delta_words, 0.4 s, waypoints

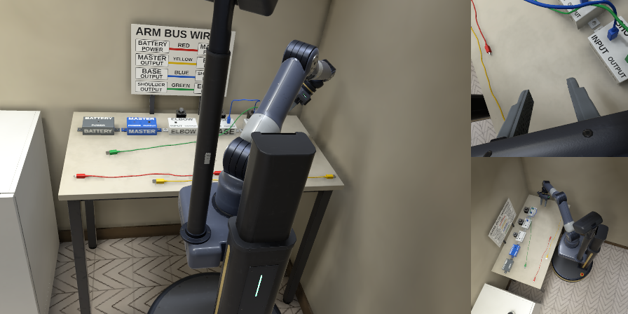R 300 729 1443, -58 80 -14, 1 19 98, 46. Base. Camera 911, 8 56 82, 99 -15 0

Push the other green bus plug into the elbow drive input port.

R left 91 up 6 near 67 tipnear 21 cw 23 tipright 2 B500500500
